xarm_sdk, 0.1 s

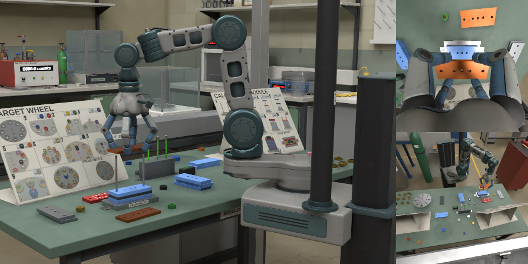R 495 226 1030, 0 0 -100, 86 51 0, 69, tips 0 -43 156, 43 0 157, 0 45 157, -45 0 157. Base. Camera -548 1473 1342, 54 -83 -16, -84 -55 1
arm.set_servo_cartesian([494.9, 226.2, 1030.2, -179.9, 0.2, 120.5])
arm.set_gripper_position(367)
arm.move_thumb(0.0, -42.8, 156.1)
arm.move_index(42.8, 0.0, 156.7)
arm.move_middle(0.0, 45.4, 156.9)
arm.move_ring(-45.5, 0.0, 156.7)
base.move(0.0, 0.0, 0.0)

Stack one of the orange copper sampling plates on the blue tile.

arm.set_servo_cartesian([494.1, 225.8, 1017.1, -179.9, 0.1, 120.5])
arm.set_gripper_position(289)
arm.move_thumb(0.0, -24.9, 150.1)
arm.move_index(12.7, 3.0, 145.2)
arm.move_middle(-3.0, 10.6, 143.9)
arm.move_ring(-11.7, 3.0, 144.6)
base.move(0.1, 0.0, 0.0)
